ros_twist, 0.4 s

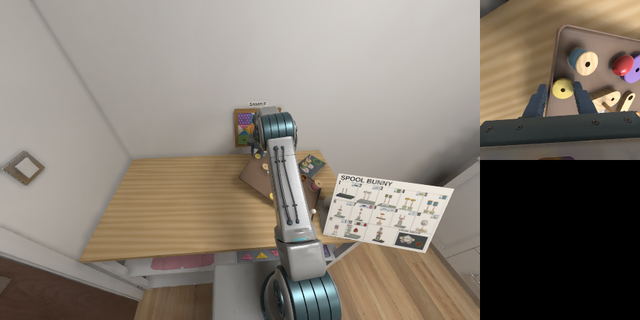R 704 2 915, -1 1 -100, -33 -94 -1, 41. Base. Camera 6 145 1562, 71 -5 -70, -7 -100 0

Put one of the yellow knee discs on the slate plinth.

twist: {linear: {x: 0.005, y: -0.021, z: 0.000}, angular: {x: -0.01, y: -0.01, z: -0.02}}
gripper: {position: 0.000}
cmd_vel: {linear: {x: 0.000, y: 0.000}, angular: {z: 0.003}}
